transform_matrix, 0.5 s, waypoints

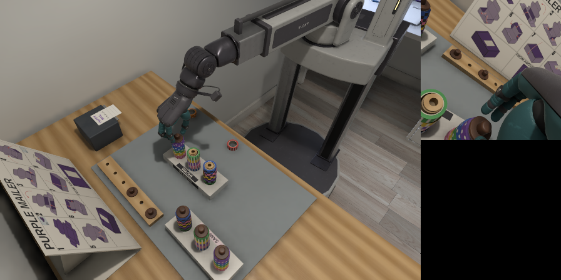R 702 -143 136, 0 0 -100, 98 -21 0, 28, tips 14 25 122, 24 68 123, 6 68 123, -8 29 71, -17 30 62. Base. Camera 1087 303 805, -49 -41 -77, -62 78 -1
matrix: 0.212 0.977 -0.001 0.702 0.977 -0.212 -0.001 -0.143 -0.001 -0.001 -1.000 0.136; gripper: 0.028; thumb: 0.014 0.025 0.122; index: 0.024 0.068 0.123; middle: 0.006 0.068 0.123; ring: -0.008 0.029 0.071; little: -0.017 0.030 0.062
base: 0.000 0.000 0.000

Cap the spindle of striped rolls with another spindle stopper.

matrix: 0.212 0.977 -0.001 0.714 0.977 -0.212 -0.001 -0.145 -0.001 -0.001 -1.000 0.156; thumb: 0.015 0.025 0.122; index: 0.024 0.070 0.123; middle: 0.006 0.069 0.123; ring: -0.009 0.031 0.077; little: -0.017 0.032 0.069
